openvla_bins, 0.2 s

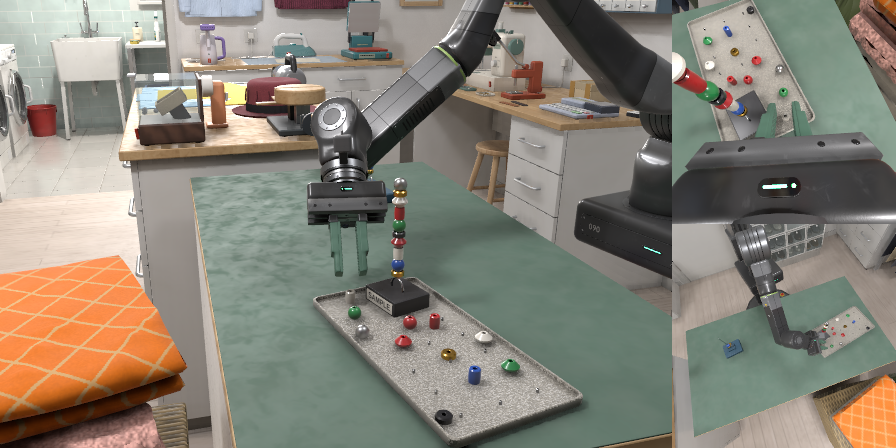R 20 58 874, 6 91 -41, -100 3 -7, 22. Base. Camera 407, 0 -94 -34

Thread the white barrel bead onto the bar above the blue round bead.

128 130 128 128 128 128 50 128 128 128
